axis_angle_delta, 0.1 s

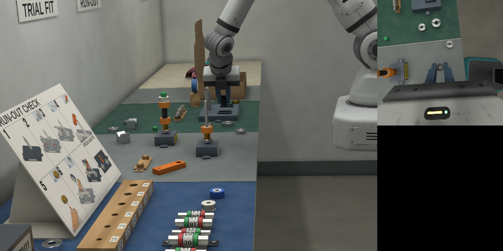R 522 -41 143, 8 -50 -86, -99 -15 -1, 17. Camera 87 1788 514, 28 -93 -23, -96 -28 -5

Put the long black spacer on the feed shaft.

position: 0.8 5.0 2.6; rotation: 0.10 0.13 0.99 3.0; gripper: 0.0
